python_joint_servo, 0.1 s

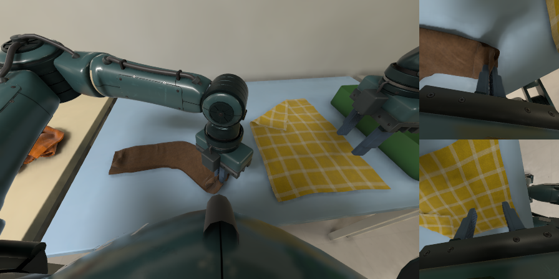R joints 138 68 -122 121 -69 93 -42, 356 -299 928, -1 1 -100, -100 -1 1, 50. L joints 98 15 -92 117 98 -85 62, 304 -13 841, -2 -2 -100, -65 -76 3, 4. Torso joints 249. Base. Head 3 47. Camera 109 4 1177, 68 4 -73, 5 -100 0
right.servo_j([2.409, 1.190, -2.137, 2.109, -1.198, 1.625, -0.734])
right.gripper.move(0.050)
left.servo_j([1.713, 0.254, -1.613, 2.042, 1.709, -1.481, 1.078])
left.gripper.move(0.004)
torso.move(0.249)
base.move(0.000, 0.000, 0.000)
head.move(0.052, 0.819)

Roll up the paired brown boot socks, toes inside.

left.servo_j([1.632, 0.443, -1.540, 2.026, 1.799, -1.423, 0.886])
left.gripper.move(0.000)
